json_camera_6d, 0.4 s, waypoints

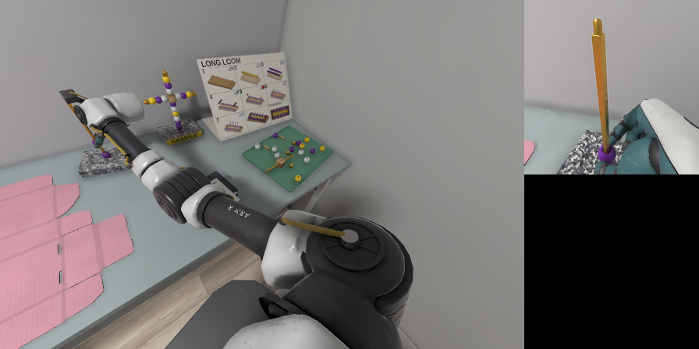R -546 -112 592, -60 71 36, -50 -69 52, 11, tips 15 27 124, 15 63 126, 6 43 73, -10 40 65, -21 40 59. Base. Head -51 43. Camera 534, 12 -66 -75
{"arm": {"position": [-0.546, -0.112, 0.592], "rotation": [-0.619, -0.137, -0.773, -0.503, -0.687, 0.524], "gripper": 0.011, "thumb": [0.015, 0.027, 0.124], "index": [0.015, 0.063, 0.126], "middle": [0.006, 0.043, 0.073], "ring": [-0.010, 0.040, 0.065], "little": [-0.021, 0.040, 0.059]}, "base": [0.000, 0.000, 0.000], "head": [-0.891, 0.751]}

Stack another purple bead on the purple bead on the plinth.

{"arm": {"position": [-0.551, -0.090, 0.616], "rotation": [-0.619, -0.137, -0.773, -0.502, -0.688, 0.524], "gripper": 0.009, "thumb": [0.015, 0.028, 0.124], "index": [0.016, 0.061, 0.125], "middle": [0.006, 0.044, 0.073], "ring": [-0.010, 0.040, 0.064], "little": [-0.021, 0.040, 0.058]}, "base": [0.000, 0.000, 0.000], "head": [-0.890, 0.751]}
